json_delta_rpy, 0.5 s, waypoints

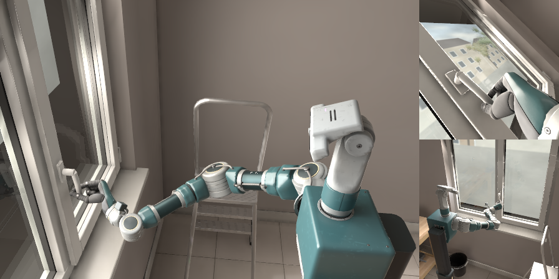R 783 -222 1232, 100 5 7, 2 -94 34, 0, tips 16 30 125, 18 42 121, 6 45 62, -10 43 56, -22 42 51. Camera 325 667 2041, 4 -84 -55, -100 -7 4

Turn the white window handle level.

{"arm": {"position": {"x": -3.3, "y": -72.6, "z": 60.0}, "rotation": {"roll": -37.1, "pitch": -1.0, "yaw": -0.9}, "thumb": {"thumb_x": 3.1, "thumb_y": 37.9, "thumb_z": -15.6}, "index": {"index_x": 4.0, "index_y": -16.3, "index_z": -10.3}, "middle": {"middle_x": 0.0, "middle_y": 0.0, "middle_z": -0.1}, "ring": {"ring_x": -0.1, "ring_y": 0.5, "ring_z": -0.2}, "little": {"little_x": 0.3, "little_y": 0.0, "little_z": -0.1}}}
